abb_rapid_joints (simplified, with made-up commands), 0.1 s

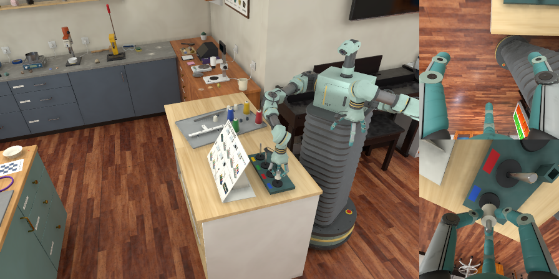R joints 91 10 -107 65 -108 89 58, 593 -46 106, 0 0 -100, -87 50 0, 24, tips 0 -20 146, 17 10 146, -18 10 146. L joints 117 45 -87 113 -109 128 -64, 404 207 377, 0 0 -100, 0 -100 0, 142, tips 0 82 147, 71 -41 147, -71 -41 147. Torso joints 439. Base. Camera 1721 605 1232, -57 -59 -57, -70 72 -5
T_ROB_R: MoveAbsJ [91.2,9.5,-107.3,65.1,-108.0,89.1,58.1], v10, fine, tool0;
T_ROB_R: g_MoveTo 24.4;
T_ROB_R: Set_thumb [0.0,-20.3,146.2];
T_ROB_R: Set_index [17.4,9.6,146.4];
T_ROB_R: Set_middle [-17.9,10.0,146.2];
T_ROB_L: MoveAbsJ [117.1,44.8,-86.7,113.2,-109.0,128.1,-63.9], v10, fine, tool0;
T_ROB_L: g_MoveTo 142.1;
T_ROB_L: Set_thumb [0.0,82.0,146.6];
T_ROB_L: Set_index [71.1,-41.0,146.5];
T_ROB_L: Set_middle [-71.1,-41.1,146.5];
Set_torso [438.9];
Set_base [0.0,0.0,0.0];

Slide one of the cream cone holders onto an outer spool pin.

T_ROB_R: MoveAbsJ [87.7,8.9,-107.7,63.3,-109.2,86.1,58.9], v200, fine, tool0;
T_ROB_R: g_MoveTo 9.9;
T_ROB_R: Set_thumb [0.0,-12.6,142.9];
T_ROB_R: Set_index [7.0,3.2,141.4];
T_ROB_R: Set_middle [-7.8,4.5,141.4];
Set_base [0.1,0.0,0.0];
